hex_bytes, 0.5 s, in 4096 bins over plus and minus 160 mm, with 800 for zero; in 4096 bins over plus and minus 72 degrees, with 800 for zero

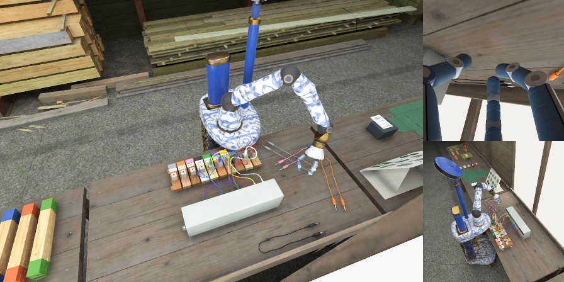R 487 1011 606, -24 82 -52, 83 -11 -55, 26, tips 0 -40 147, 10 6 147, -10 6 147. Base. Camera 1092, -2 77 64, 100 3 0

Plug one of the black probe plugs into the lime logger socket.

343A8DBBF88E94B9C2CF9800800800800800800800800800800800800
